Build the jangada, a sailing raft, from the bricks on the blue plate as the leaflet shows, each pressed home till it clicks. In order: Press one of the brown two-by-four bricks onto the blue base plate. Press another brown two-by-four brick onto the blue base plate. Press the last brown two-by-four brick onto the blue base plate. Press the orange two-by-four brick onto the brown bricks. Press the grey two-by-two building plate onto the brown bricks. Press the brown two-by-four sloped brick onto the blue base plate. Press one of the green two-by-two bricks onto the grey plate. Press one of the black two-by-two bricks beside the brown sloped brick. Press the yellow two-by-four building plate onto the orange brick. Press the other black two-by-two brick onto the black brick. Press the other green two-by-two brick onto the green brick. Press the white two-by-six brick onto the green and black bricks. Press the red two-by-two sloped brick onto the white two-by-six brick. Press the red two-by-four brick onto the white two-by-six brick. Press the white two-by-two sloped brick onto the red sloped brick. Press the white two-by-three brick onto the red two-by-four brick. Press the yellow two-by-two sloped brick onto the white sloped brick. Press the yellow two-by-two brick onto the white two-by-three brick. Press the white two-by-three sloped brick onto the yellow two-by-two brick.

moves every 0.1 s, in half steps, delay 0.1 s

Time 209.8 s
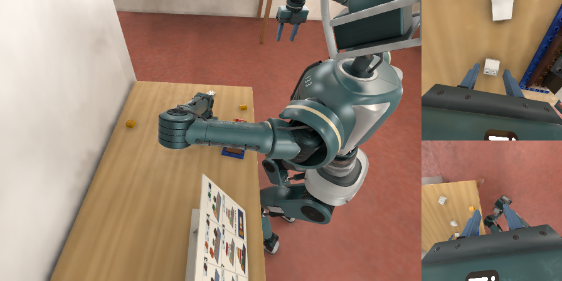C552 R585630490500600500600500508050e657594498 L497699406500600500597500477053e482606341

hold
hold
L500500500500500500460
L500500500500500500460
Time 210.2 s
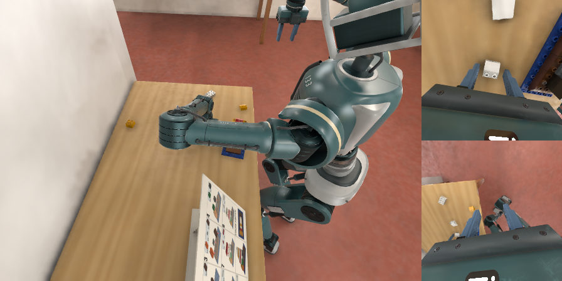C552 R585630490500600500600500508050e657594498 L497701406500600500597500477051e482608342

L500500500500500500460
L500500500500500500460
L500500500500500500467
hold
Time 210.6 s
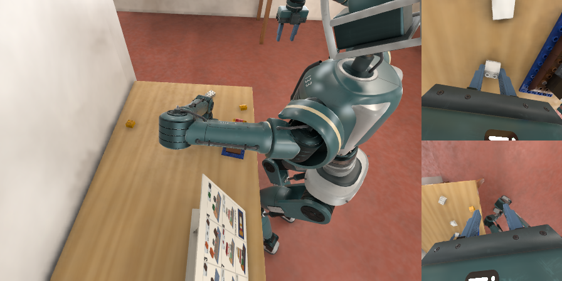C552 R585630490500600500600500508050e657594498 L497701406500600500597500477031e482608342

hold
L500492500
L500480500
L507460502
L518438504
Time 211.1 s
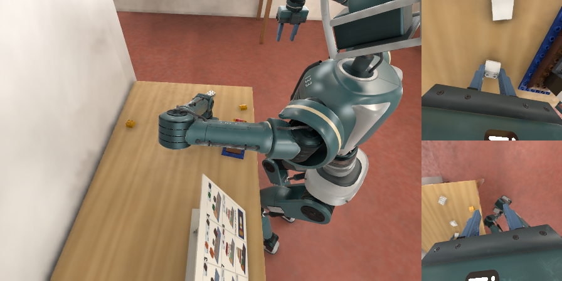C552 R585630490500600500600500508050e657594498 L497698406500600500597500477031e482607341

L541424507
L565422511e507456514
L584426515e511450530
L591432517
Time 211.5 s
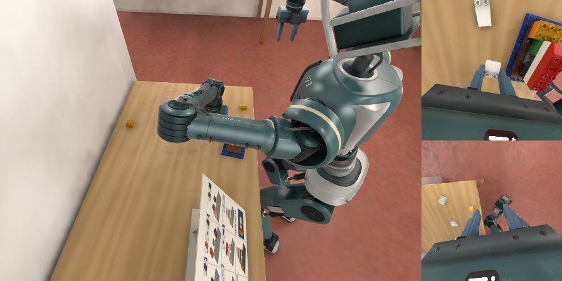C552 R585630490500600500600500508050e657594498 L508682408500600500597500477031e483599341

L591442517
L588450516
L577470513
L559492511
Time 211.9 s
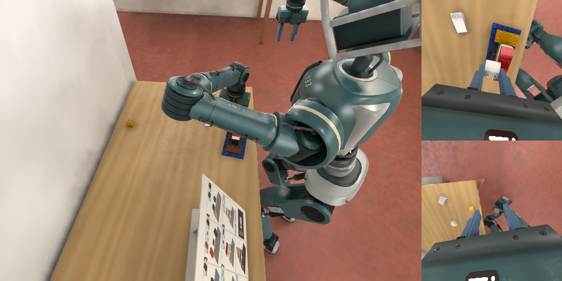C552 R585630490500600500600500508050e657594498 L529669412500600500597500477031e487590354

L536508506
L516516503
L503514501500500500500
L498508501
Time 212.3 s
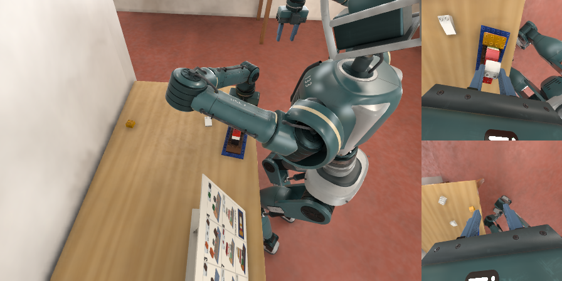C552 R585630490500600500600500508050e657594498 L534671413500600500597500477031e488590358

L500504500
hold
hold
hold
L496504501
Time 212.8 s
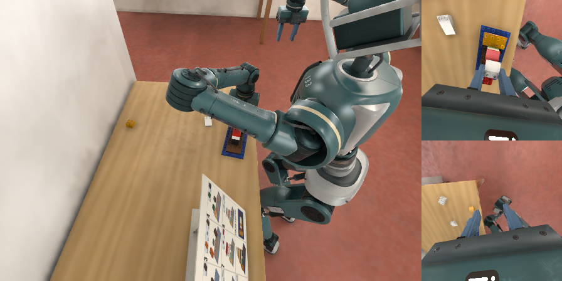C552 R585630490500600500600500508050e657594498 L534672413500600500597500476031e488591359

L494506500
L496508499
L498508501
L501508502
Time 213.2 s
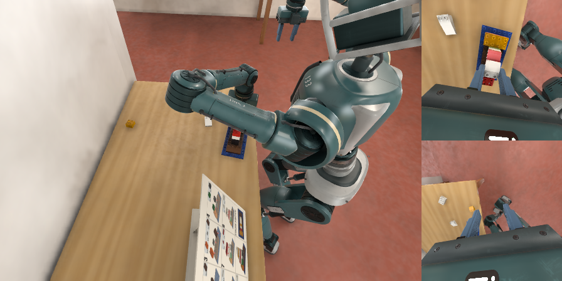C552 R585630490500600500600500508050e657594498 L533673413500600500597500477031e487592358

L500508500
hold
hold
L502502499499500503500
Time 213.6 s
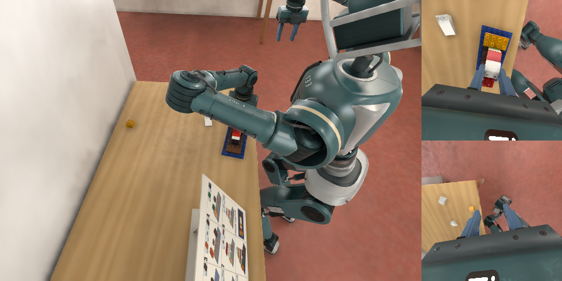C552 R585630490500600500600500508050e657594498 L533674413500600500597500477031e487592359

Le505490509
L501502497
L501504497
L501510497
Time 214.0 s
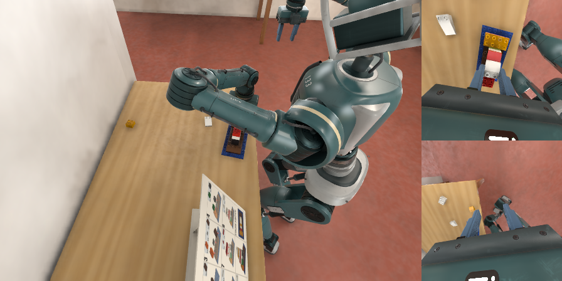C552 R585630490500600500600500508050e657594498 L534674413499600500597501477031e488591360

L500516500
L500518500499500498500
L500516500499500496500
L500516500498500501500
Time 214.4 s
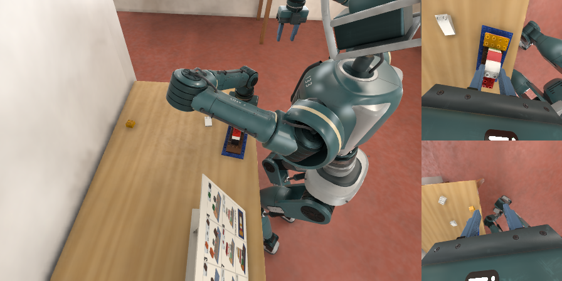C552 R585630490500600500600500508050e657594498 L534675413500600500597500477031e487592360

L499516498499500504500
L499510498
L499504498498500501500
L500502500
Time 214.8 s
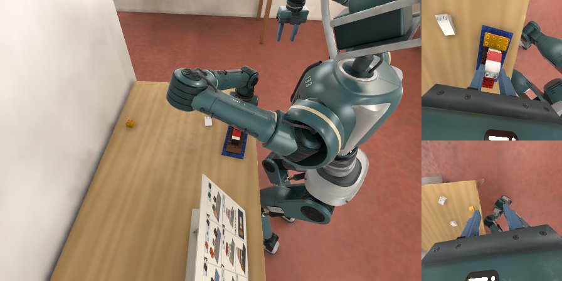C552 R585630490500600500600500508050e657594498 L534675413499600500597501477031e488592360

hold
hold
hold
L500502500500500500520
hold
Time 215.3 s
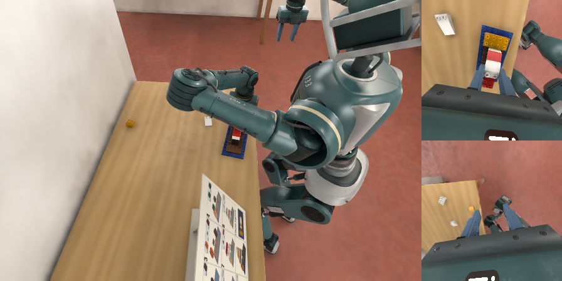C552 R585630490500600500600500508050e657594498 L534675413499600500597501477031e488592360

hold
hold
L500498500
L500488500500494500500
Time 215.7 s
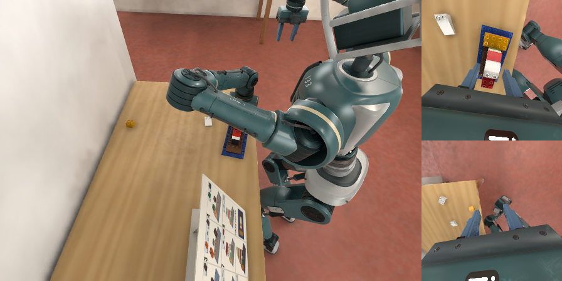C552 R585630490500600500600500508050e657594498 L534675413499600500597501477051e488592360

L497474499500488500500
L485454488500478500500
L472440476500466500500
L451432458500456500500
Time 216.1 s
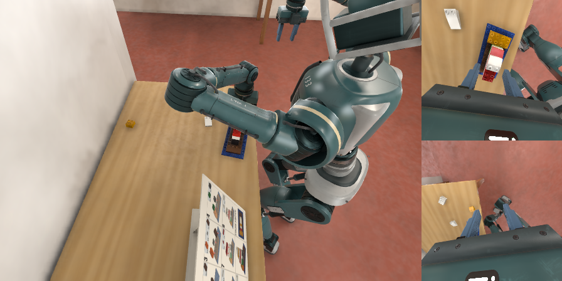C552 R585630490500600500600500508050e657594498 L531668411499600500599501489051e487589356

L433430443499452498500e500474386
L424432436499450498500
L421434432500448500500
L419436433500448500500
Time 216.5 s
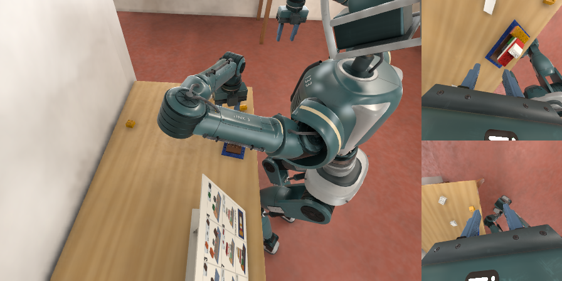C552 R585630490500600500600500508050e657594498 L516653399500600500597500526051e487584333

L417436434500450500500
L420438435498450501500
L425442437498452501500e525514432
L435450449500460500500e521512450
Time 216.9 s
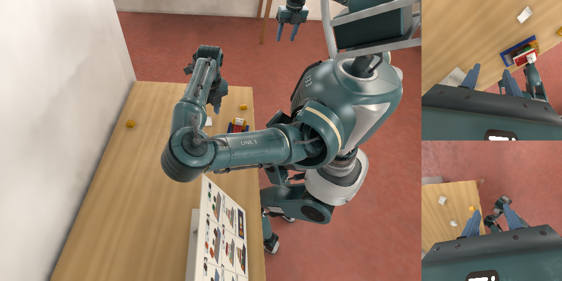C552 R585630490500600500600500508050e657594498 L497637382500600500577500564051e493589306

L447460459500470500500e514510467
L463474473498480501500e509504482
L477486483498486501500
L490494491
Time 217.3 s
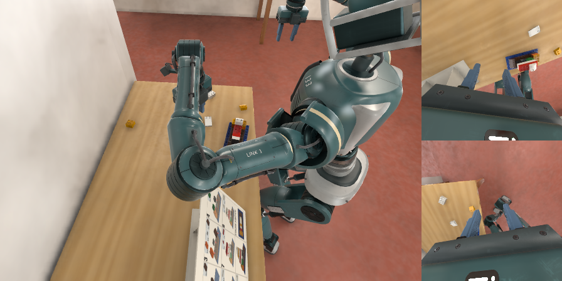C552 R585630490500600500600500508050e657594498 L489631375501600501565499576051e495590301

hold
hold
hold
R491506499500494500500
R482514498500486500500
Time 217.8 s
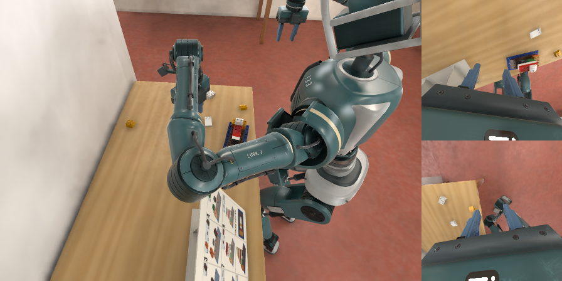C552 R585630490500600500600500508050e657594498 L488630375500600500564500577051e495590301

R467526497500474500500
R451538494500462500500
R432552492500446500500
R418562491500436500500
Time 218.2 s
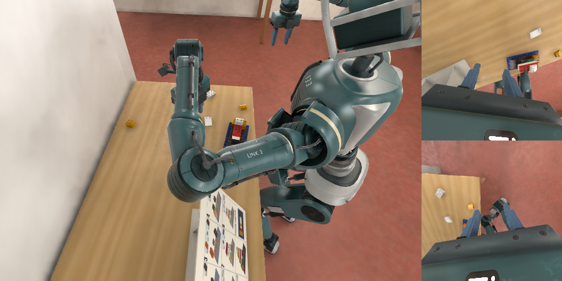C552 R578636489500600500596500526050e651593500 L488630375500600500564500577051e495590301

R410568491500430500500e415502511
R407570490501426502500e411506506
R405570489501426502500
R406572491500426500500
